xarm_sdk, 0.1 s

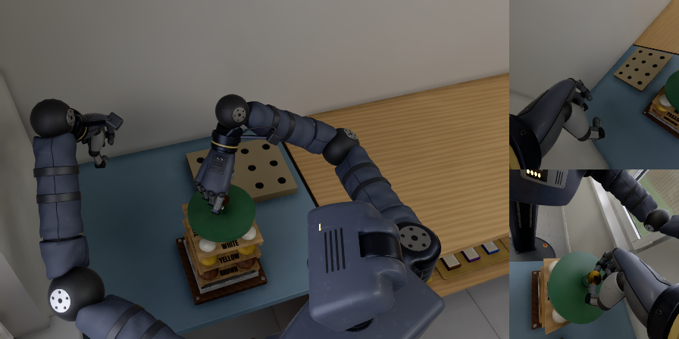R 442 -33 279, 0 0 -100, -54 84 0, 13, tips 16 26 107, 18 64 108, 7 45 63, -10 42 56, -22 42 51. L 643 126 377, -13 -9 -99, -74 67 4, 24, tips 16 -20 106, 16 -74 108, 6 -43 74, -10 -40 66, -21 -39 60. Base. Camera -78 379 1199, 46 -45 -77, -64 -77 7
right.set_servo_cartesian([441.9, -33.0, 279.1, 179.9, 0.0, -147.0])
right.set_gripper_position(115)
right.move_thumb(16.1, 26.4, 107.1)
right.move_index(18.2, 63.7, 108.2)
right.move_middle(6.6, 45.0, 62.6)
right.move_ring(-10.0, 42.5, 55.8)
right.move_little(-21.9, 41.7, 50.6)
left.set_servo_cartesian([642.6, 126.3, 377.1, 177.7, -8.8, -132.0])
left.set_gripper_position(209)
left.move_thumb(16.3, -20.0, 106.5)
left.move_index(16.4, -74.0, 107.6)
left.move_middle(6.3, -43.1, 74.2)
left.move_ring(-9.7, -39.9, 65.8)
left.move_little(-21.5, -38.7, 59.7)
base.move(0.0, 0.0, 0.0)

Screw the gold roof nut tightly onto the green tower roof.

right.set_servo_cartesian([442.1, -33.3, 276.0, 179.9, 0.0, -147.0])
right.set_gripper_position(0)
right.move_thumb(16.1, 29.1, 105.0)
right.move_index(19.1, 55.8, 104.7)
right.move_middle(6.6, 45.0, 62.5)
right.move_ring(-10.1, 42.7, 55.8)
right.move_little(-21.3, 41.3, 50.8)
left.set_servo_cartesian([642.5, 126.1, 377.2, 177.7, -8.8, -132.0])
left.set_gripper_position(207)
left.move_thumb(15.9, -19.7, 107.3)
left.move_index(16.3, -73.4, 108.0)
left.move_middle(6.3, -43.2, 73.4)
left.move_ring(-9.8, -40.0, 65.5)
left.move_little(-21.2, -38.6, 59.7)
